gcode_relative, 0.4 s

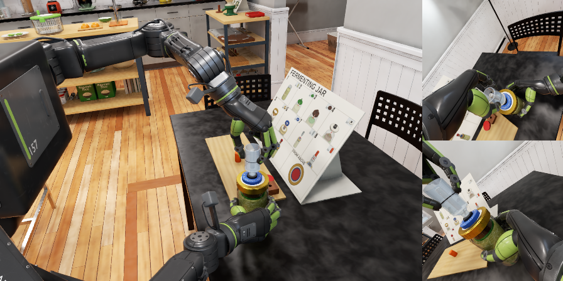R 519 19 90, 18 95 -27, 98 -19 0, 69, tips 15 5 125, 21 89 126, 4 90 126, -13 91 122, -28 87 109. L 519 18 228, 0 -1 -100, -87 49 -1, 27, tips 15 -25 124, 24 -67 125, 6 -68 125, -11 -43 56, -22 -42 51. Base. Camera 390 -559 610, 6 87 -50, 99 -10 -7

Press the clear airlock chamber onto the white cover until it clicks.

T1 G91 G1 X0.0 Y0.0 Z0.0 A0.0 B0.0 C0.0 S54.6
T2 G91 G1 X-0.4 Y0.1 Z-6.9 A0.0 B0.0 C0.0 S12.1
T2 M100 (thumb) 1.0 -2.4 -1.1
T2 M100 (index) 0.2 1.6 -0.2
